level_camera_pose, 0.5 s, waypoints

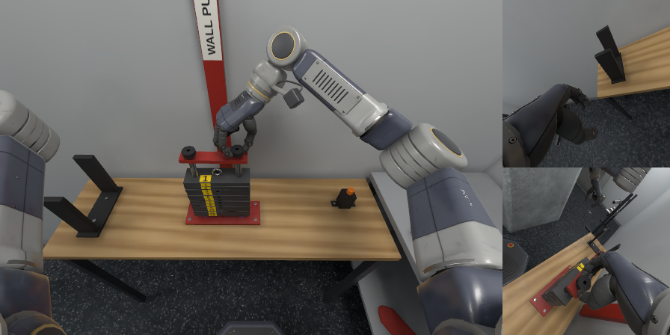R -34 356 383, 1 100 1, -96 1 -29, 24, tips 14 27 124, 23 67 125, 7 66 125, -10 43 56, -22 42 51. L -546 444 94, -1 100 1, 45 1 -89, 45, tips 15 -17 125, 23 -77 126, 6 -77 125, -10 -40 66, -21 -39 60. Base. Head 0 48. Camera 1420, 0 74 67, 100 0 0
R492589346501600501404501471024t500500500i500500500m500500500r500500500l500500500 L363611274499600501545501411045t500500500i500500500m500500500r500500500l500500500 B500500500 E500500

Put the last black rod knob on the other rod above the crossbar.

R492590346501600500401501516009t504530488i498484495m499487495
